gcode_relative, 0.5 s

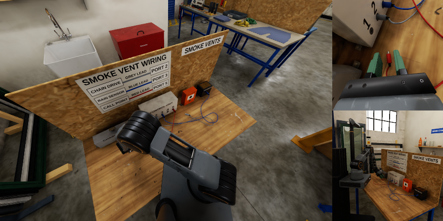R 319 341 51, 72 -37 -59, -46 -89 0, 30. Base. Head 6 54. Camera 12 174 754, 58 6 -81, 10 -99 0

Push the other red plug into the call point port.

G91 G1 X3.9 Y-0.7 Z-28.0 A0.0 B0.0 C-0.6 S22.5
